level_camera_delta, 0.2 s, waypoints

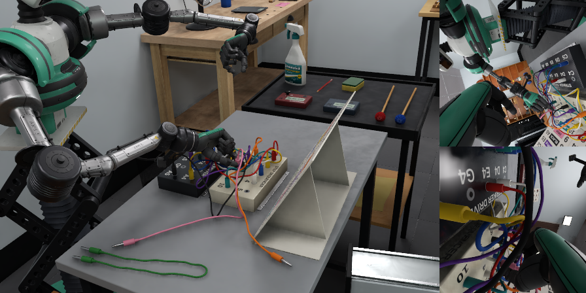R -1 646 1152, 78 57 -25, 34 -6 94, 1, tips 15 35 124, 16 58 125, 7 45 63, -10 43 56, -22 42 51. L 26 476 1451, 24 43 -87, 96 1 27, 8, tips 15 -30 124, 15 -63 125, 6 -43 74, -10 -40 66, -22 -39 59. Base. Camera 1550, -3 46 89, 100 7 0

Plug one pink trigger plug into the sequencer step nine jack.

R500501500500500500499t501513496i502486495m500499500r500500500l501500500 L500500500500500500501t500500500i500500501m500500500r500500499l501499499 B500500500
